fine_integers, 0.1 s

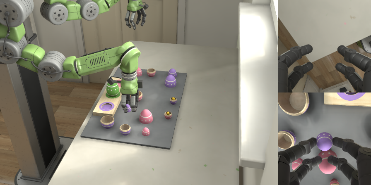R 475 -137 77, 0 0 -100, -7 100 0, 25, tips 19 -20 147, 18 21 147, -18 13 144, -18 -13 144. L 341 513 157, 0 0 -100, -49 -87 0, 43, tips 18 30 147, 18 -29 146, -18 -29 146, -18 29 146. Base. Camera 800 -1234 946, -21 79 -57, 97 23 -3
47475,-13711,7708,1110,-31360,49,2483,1858,-1998,14682,1842,2085,14678,-1842,1267,14424,-1842,-1286,14421,34081,51309,15651,-30387,7944,-29,4338,1842,2998,14675,1842,-2940,14649,-1842,-2941,14649,-1842,2941,14648,0,0,0

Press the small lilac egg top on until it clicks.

52024,-10399,8700,-2392,-31279,-13,986,1858,-1307,14452,1842,1125,14406,-1842,1233,14411,-1842,-1266,14421,34153,51322,15616,-30400,7949,-11,4391,1842,3023,14680,1842,-2975,14655,-1842,-2976,14655,-1842,2976,14655,-12,6,1
